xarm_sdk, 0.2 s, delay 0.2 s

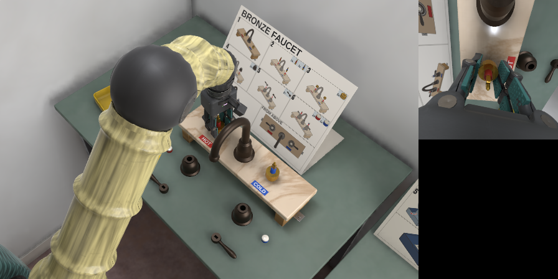R 707 -355 111, 0 0 -100, -76 65 0, 33. Camera -13 -563 1129, 54 18 -82, 29 -96 -1
arm.set_servo_cartesian([706.7, -355.2, 111.4, 180.0, 0.1, -130.2])
arm.set_gripper_position(252)

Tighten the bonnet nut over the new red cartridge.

arm.set_servo_cartesian([707.1, -353.4, 110.1, 180.4, -0.2, -182.7])
arm.set_gripper_position(180)
